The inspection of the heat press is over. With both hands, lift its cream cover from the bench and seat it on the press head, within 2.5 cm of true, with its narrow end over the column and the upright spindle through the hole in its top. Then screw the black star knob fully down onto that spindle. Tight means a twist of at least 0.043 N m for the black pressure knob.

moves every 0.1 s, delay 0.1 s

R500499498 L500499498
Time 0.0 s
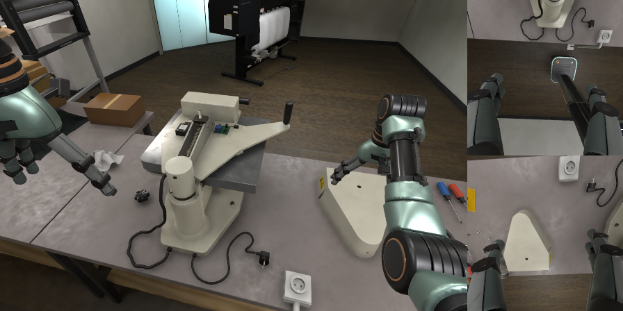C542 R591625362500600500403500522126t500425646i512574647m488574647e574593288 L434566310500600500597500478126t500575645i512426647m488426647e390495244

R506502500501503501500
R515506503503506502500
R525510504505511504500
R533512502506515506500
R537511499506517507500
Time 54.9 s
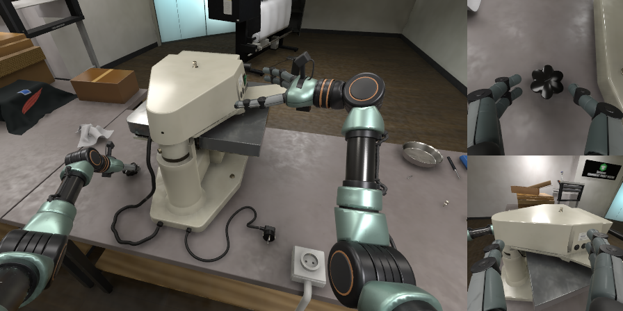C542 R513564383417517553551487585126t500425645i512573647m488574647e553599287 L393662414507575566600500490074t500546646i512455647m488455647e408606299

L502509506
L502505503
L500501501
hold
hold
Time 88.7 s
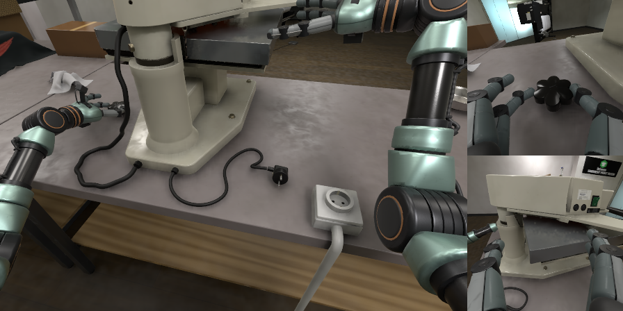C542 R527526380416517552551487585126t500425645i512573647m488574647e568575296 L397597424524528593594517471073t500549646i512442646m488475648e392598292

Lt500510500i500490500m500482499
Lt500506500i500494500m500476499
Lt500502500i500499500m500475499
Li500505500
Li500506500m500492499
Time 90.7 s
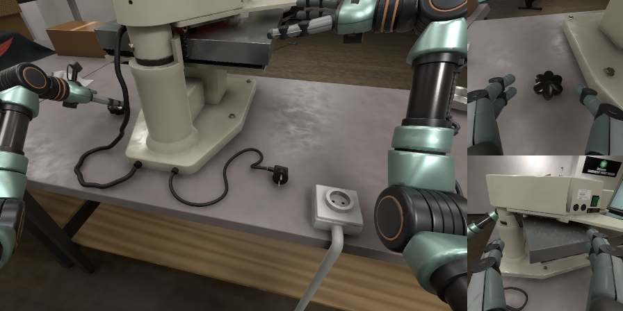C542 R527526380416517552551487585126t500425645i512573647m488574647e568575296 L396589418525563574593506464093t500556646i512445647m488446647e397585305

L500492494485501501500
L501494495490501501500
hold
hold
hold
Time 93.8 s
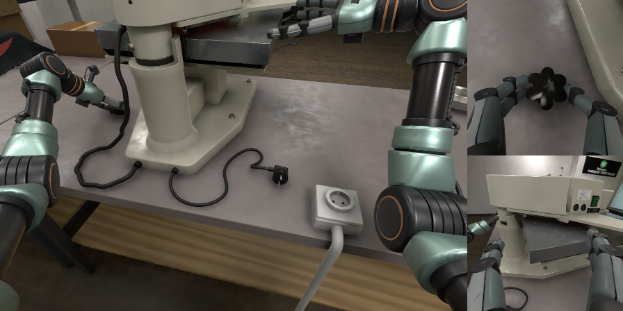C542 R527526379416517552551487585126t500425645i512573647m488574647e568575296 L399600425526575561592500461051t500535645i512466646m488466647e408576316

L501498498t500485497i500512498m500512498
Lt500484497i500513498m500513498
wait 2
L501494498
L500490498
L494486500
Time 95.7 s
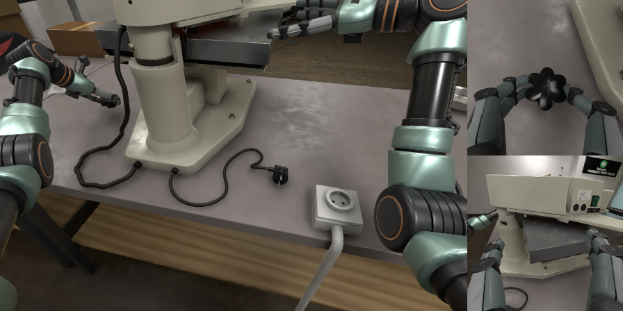C542 R527526379416517552551487585126t500425645i512573647m488574647e568575296 L394593426526575561592500461050t500534645i512467647m488467647e408566317

hold
hold
L501497498
R501496498e500496500 L501494498e501493501
R501492498 L501491498e501489502
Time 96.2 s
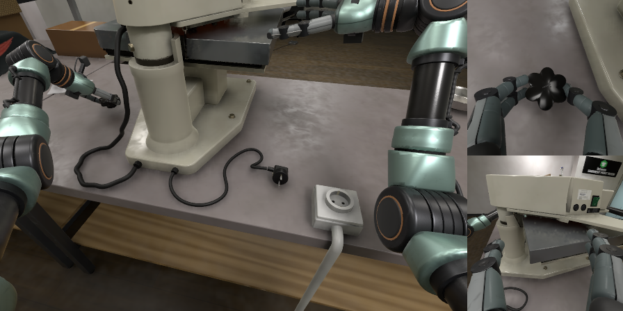C542 R527526379416517552551487585126t500425645i512573647m488574647e568575296 L394594426526575561592500461050t500534645i512467647m488467647e408567317

R501488498e500488500 L501487498e501486501
R501485499e500485500 L501484497e501484501
R501481499e500481500 L501481497e501480501
R501478498e500478500 L501478498e501477501
R501475498e500476501 L501474498e502473501
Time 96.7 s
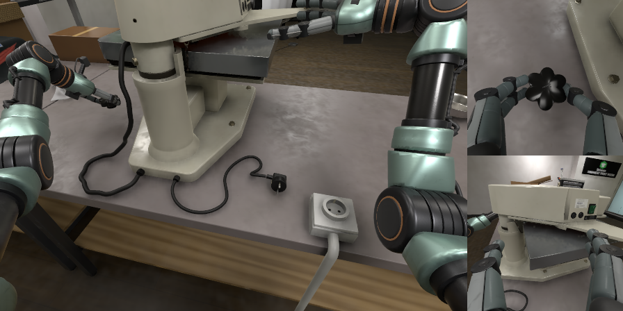C542 R528526379416517552550487585126t500425645i512573647m488574647e568575296 L394594426526575561592500461050t500534645i512467647m488467647e408567317

R501472498e500473501 L502471498e502471502
R501470498e500471502 L502469497e502470502
R501472498e500472501 L501470497e502471502
R501474498e500474501 L501472498e501472501
R501477499e499477500 L501476498e501475501
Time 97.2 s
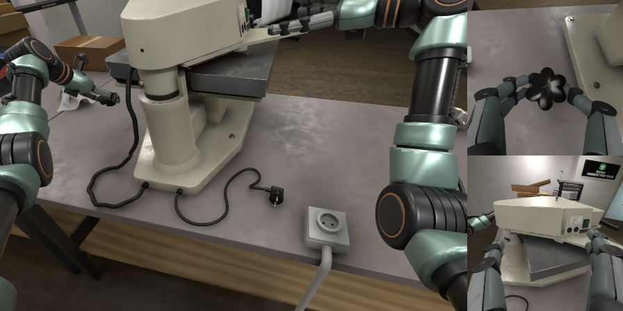C542 R528525379416517552550487585126t500425645i512573647m488574647e568574296 L394592426526575561592500461050t500534645i512467647m488467647e408565318

R500476499e499476500 L501476498e501475501
R500475498e499476500 L501475497e501474501
R501475498e500475500 L501474497e501473501
R501475498e500475500 L501474497e502473501
R501475498e500475500 L502474497e502473501
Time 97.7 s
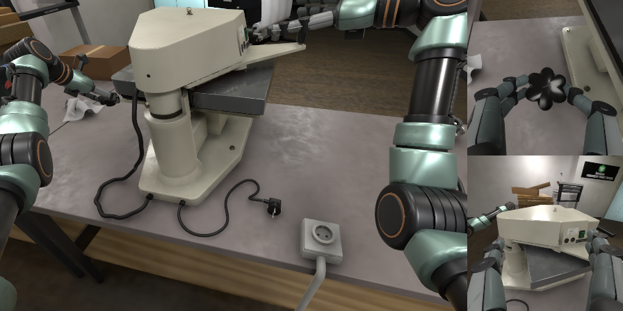C542 R527525379416517552550487585126t500425645i512573647m488574647e568574296 L394592426526575561592500461050t500534645i512467647m488467647e408566317

R501475498e500475500 L502474498e502473501
R501477498e500477500 L501477498e502475501
R501477498e500477500 L501476497e501475501
R501477498e500476500 L501476497e501475501
R501475498e500475501 L501474497e502473501
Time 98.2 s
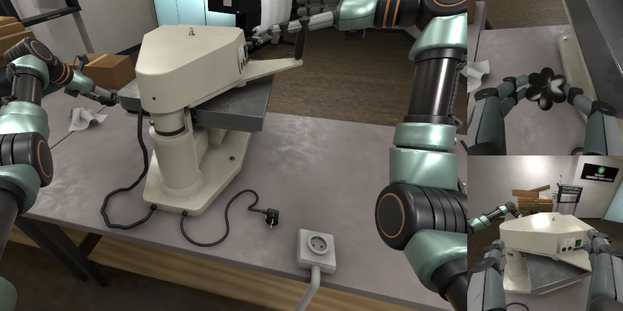C542 R527525379416517552550487585126t500425645i512573647m488574647e568574296 L394592426526575561592500461050t500534645i512467647m488467647e408566317

R501475498e500475501 L502474497e502473501
R501475498e500475501 L502474497e502473501
R501476498e500476500 L502476497e502474501
R501477498e500476500 L501476497e502474501
R501476498e500476500 L501475497e501474501
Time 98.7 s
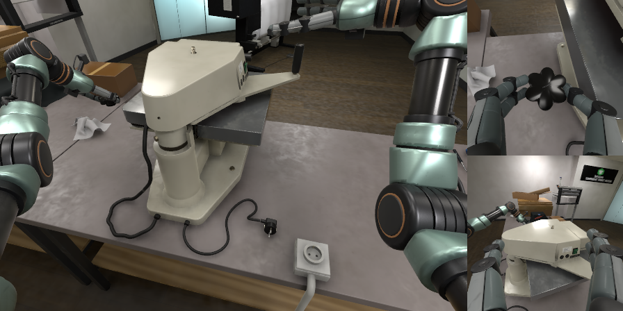C542 R527525379416517552550487585126t500425645i512573647m488574647e568574296 L394592426526575561592500461050t500534645i512467647m488467647e408566317

R501476498e500476500 L501475497e502474501
R501475498e500475501 L501474497e502473501
R501476498e500476500 L502476497e502474501
R501476498e500476500 L502476497e502474501
R501475498e500475501 L502475497e502473501
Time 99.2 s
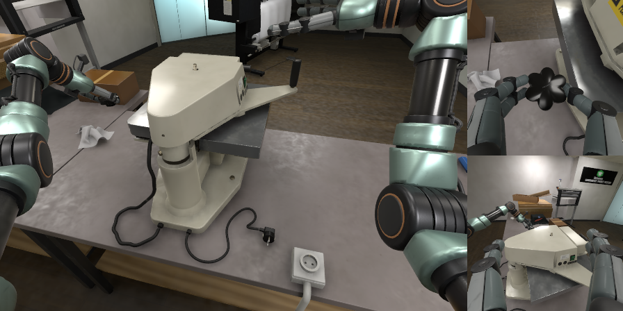C542 R527525379416517552551487585126t500425645i512573647m488574647e568574296 L394592426526575561592500461050t500534645i512467647m488467647e408566317

R501476498e500475500 L501475497e502473501
R501476498e500476500 L501475497e502473501
R501477498e500476500 L501475497e502473501
R501478498e500477500 L502477497e502475501
R501481498e499480499 L502481497e501477501
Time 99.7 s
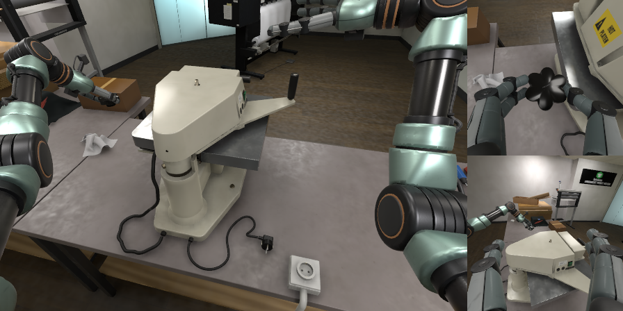C542 R527525379416517552550487585126t500425645i512573647m488574647e568575296 L394593426526575561592500461050t500534645i512467647m488467647e408566317

R501485498e500484500 L501485497e501481501
R501489498 L501489497e502486502
R501493498 L501493497
hold
L502496497
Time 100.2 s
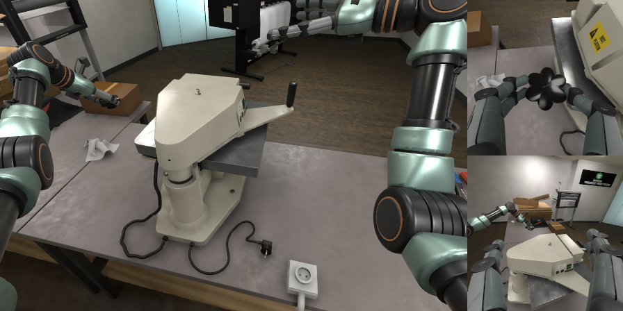C542 R527526379416517552550487585126t500425645i512573647m488574647e568575296 L394594426526575561592500461050t500534645i512467647m488467647e408567317

hold
hold
L501497497t500486497i500514497m500514497
L503491497500496500500
L507484497499491501500
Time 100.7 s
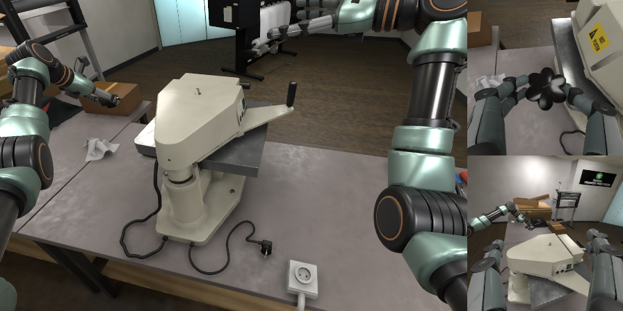C542 R527526379416517552550487585126t500425645i512573647m488574647e568575296 L394592426524575561593500463050t500534645i512467646m488467646e408568317

L517478497498487501500
R502499498 L527474498497484501500
L537473499497484502500
L545474499498483502500
L549477497499483501500
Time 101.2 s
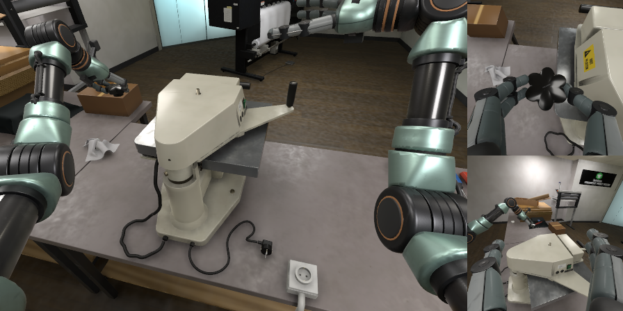C542 R528526379416517552551487585126t500425645i512573647m488574647e568575296 L409580426505578562599502490050t500534645i512467646m488467646e418573320

L548481496499484501500
L548483494500485501500
L549484493501485500500
L551488491501484500500
L551490489501484500500
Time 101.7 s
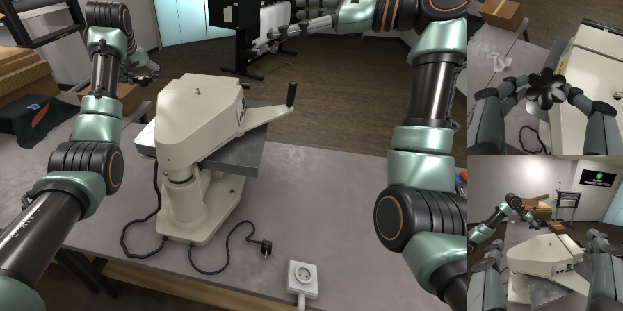C542 R527526379416517552550487585126t500425645i512573647m488574647e568575296 L433573423487578561598502519050t500534645i512467646m488467646e439575323

L551495487502485500500
L550499487502485500500
L549506486502485500500
L544510486502486500500
L535512488502490500500
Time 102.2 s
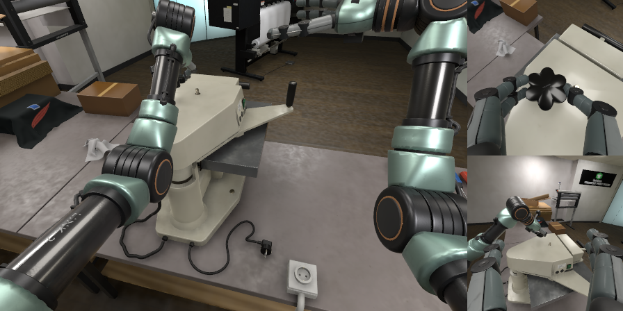C542 R527526379416517552551487585126t500425645i512573647m488574647e567575296 L458574417471576558589501545050t500534645i512467646m488467646e461577320

L522509491502494500500
L510504495501497500500
hold
hold
L499499498
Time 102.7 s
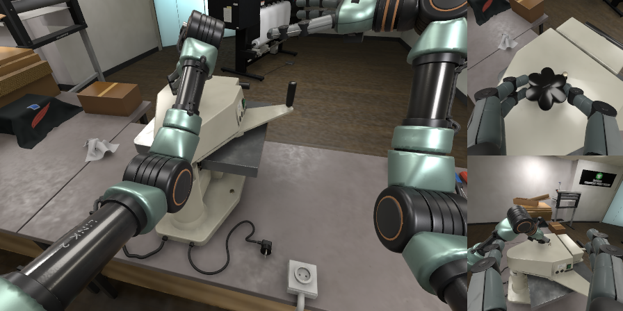C542 R527526379416517552551487585126t500425645i512573647m488574647e567575296 L465577415467575557587500550050t500534645i512467646m488467646e466579319

hold
L500499498
hold
hold
L498499499
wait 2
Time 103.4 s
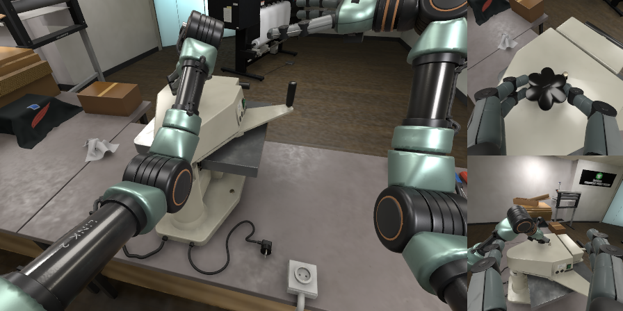C542 R527526379416517552551487585126t500425645i512573647m488574647e567575296 L464577416467575557587500550050t500534645i512467646m488467646e465579319

L499499498
hold
hold
L503499507
L506499517
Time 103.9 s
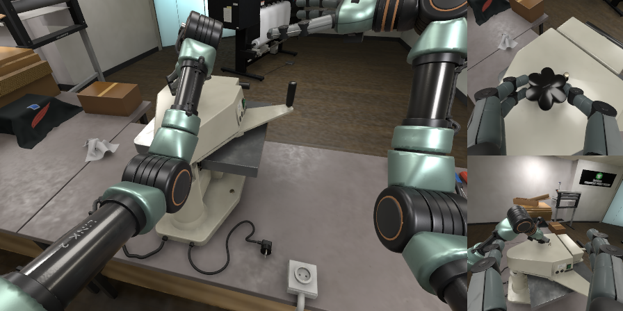C542 R527526379416517552551487585126t500425645i512573647m488574647e567575296 L464577416467575557587500550050t500534645i512467646m488467646e465579319

L508499523
L509499523
L507498518
L505498512
L502500506
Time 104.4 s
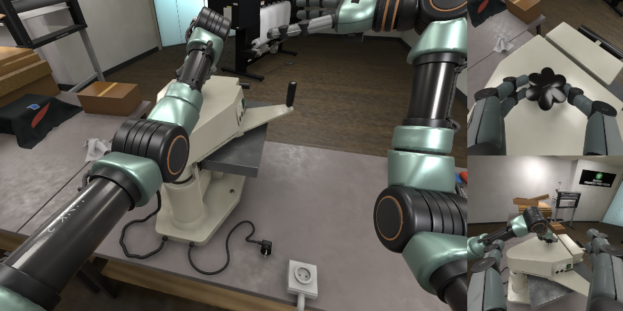C542 R527526379416517552551487585126t500425645i512573647m488574647e567575296 L468578428467575557587500550050t500534645i512467646m488467646e465559322

L501502502
hold
hold
hold
hold
hold
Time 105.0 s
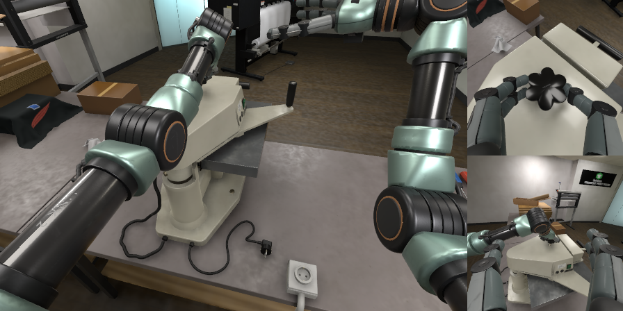C542 R527526379416517552551487585126t500425645i512573647m488574647e567575296 L469578430467575557587500550050t500534645i512467646m488467646e465556322

L499499494
hold
hold
hold
hold
L499500496
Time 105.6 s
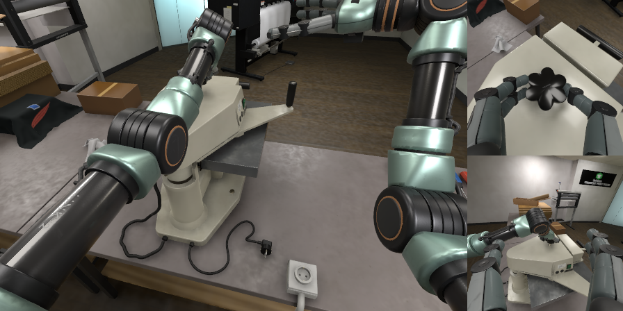C542 R527526379416517552551487585126t500425645i512573647m488574647e567575296 L469579429467575557587500550050t500534645i512467646m488467646e466558322

L499501497
L499503497
L499503497
L499503496
L500502497
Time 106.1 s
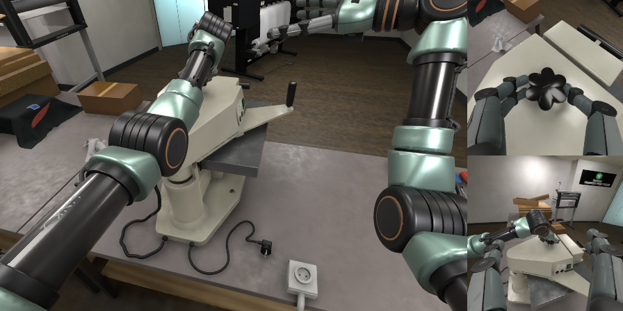C542 R527526379416517552551487585126t500425645i512573647m488574647e567575296 L468580429467575557587500550050t500534645i512467646m488467646e466560322

L500502497
hold
hold
hold
L499503497
L499504497
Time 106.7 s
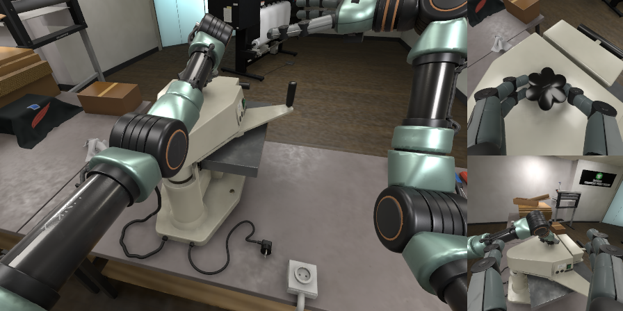C542 R527526379416517552551487585126t500425645i512573647m488574647e567575296 L469581429467575557587500550050t500534645i512467646m488467646e466560322

L499504496500505500500
L498504496499511500500
L498504497499515500500
L498504497499515500500
L498504497499515500500
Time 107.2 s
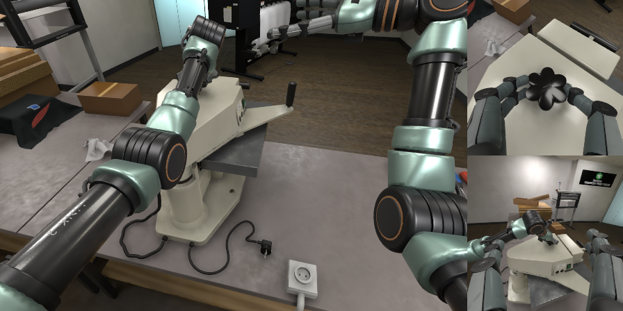C542 R527526379416517552551487585126t500425645i512573647m488574647e567575296 L468581429477575562593500535049t500535645i512467646m488468646e463570322

L498504497499516500500
L498504498499516501500
L498504498499515501500
L498504498499515500500
L498504498499515500500
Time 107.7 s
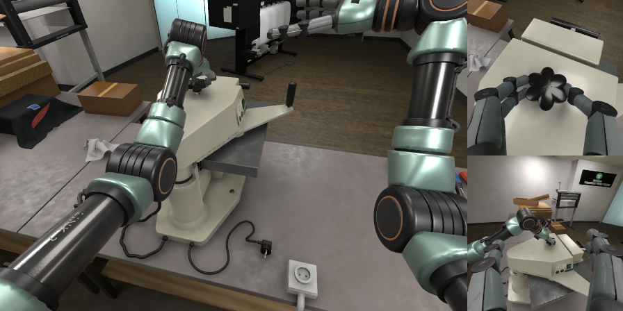C542 R527526379416517552551487585126t500425645i512573647m488574647e567575296 L468582429494575566600500509050t500535645i512467646m488468646e457576322

L498501498500515500500
L498501498500515500500
L499501498499515500500
L499501498499516501500
L499501498500516501500
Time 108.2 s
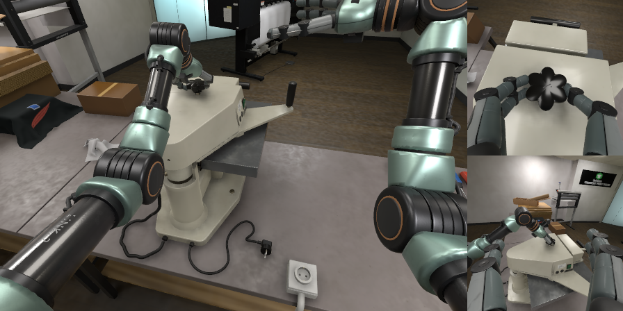C542 R527526379416517552551487585126t500425645i512573647m488574647e567575296 L468582429512575565598500482050t500535645i512467646m488468646e450577322

L499501498500515500500
L499501498499515500500
L499501499499515500500
L499501498500515500500
L499501498500516501500
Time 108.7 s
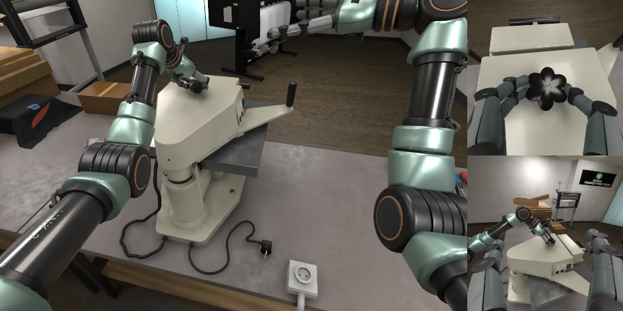C542 R527526379416517552551487585126t500425645i512573647m488574647e567575296 L468582430529575560590500457049t500535645i512467646m488468646e445574324

L499501499500515501500
L499501498500515500500
L500501499500515500500
L500501499499515501500
L500501498500509501500
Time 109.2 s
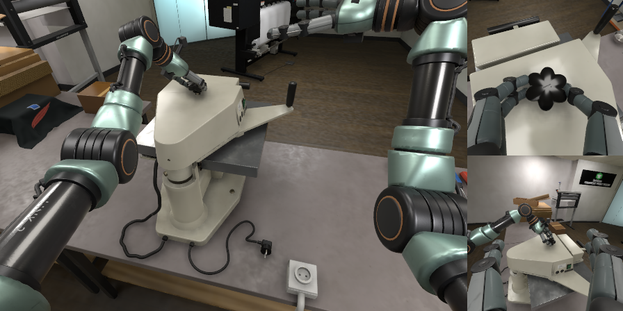C542 R527526379416517552551487585126t500425645i512573647m488574647e567575296 L468582430544575550575500434049t500535645i512467646m488468646e441563325

L500501498500504500500
hold
hold
L501500497t500489499i500510499m500510498
L501499497t500496500i500503500m500503500
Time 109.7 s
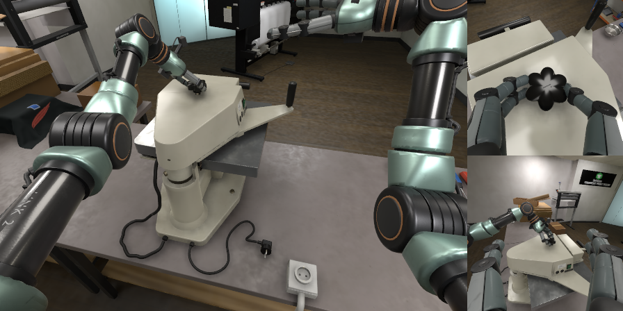C542 R527526379416517552551487585126t500425645i512573647m488574647e567575296 L468582430547575547571500430049t500535645i512467646m488468646e441561326

L501498497t500501500i500499500m500499500
L501497497t500502500i500498500m500498500
L501492497t500503500i500497500m500497500
L501486497t500504500i500496500m500496500
L500481497t500512500i500488500m500486500
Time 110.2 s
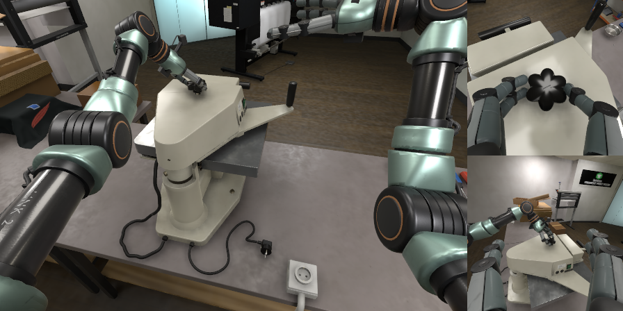C542 R527526379416517552551487585126t500425645i512573647m488574647e567575296 L468579430547575547571500430057t500538645i512464646m488464647e441558325

L499481496500499501500t500519500i500481500m500480500
L496487495500493501500t500520500i500479500m500479500
L494495494500487500500t500513500
L492501494500484500500
L491500495500483500500
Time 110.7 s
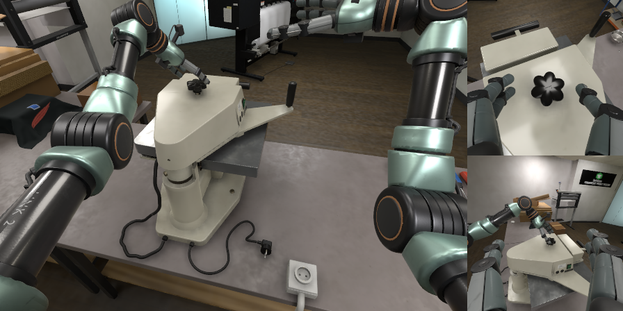C542 R527526379416517552550487585126t500425645i512573647m488574647e567575296 L465574429538575554581500442101t500560646i512442647m488442647e441564325

L491500495499484500500
L492499495499484500500
L492499495500483500500
L492499495500483500500
L492500496499484501500
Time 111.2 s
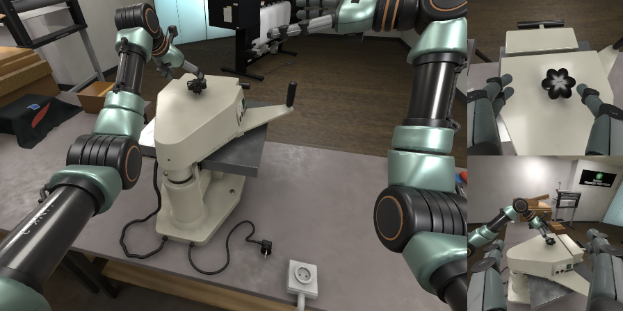C542 R527526379416517552550487585126t500425645i512573647m488574647e567575296 L460575428521576562595500468102t500560646i512441646m488441647e443573324

L492500496499485501500
L495504497500490500500
L498508497500496500500
L498506496
L495503494
